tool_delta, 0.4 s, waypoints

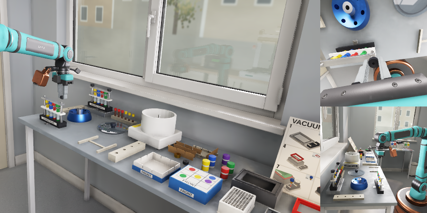R -481 357 1341, 0 100 0, 85 0 -53, 25. Camera 533, 3 26 97, 99 -10 0

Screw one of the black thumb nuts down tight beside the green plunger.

R497493508501500499476
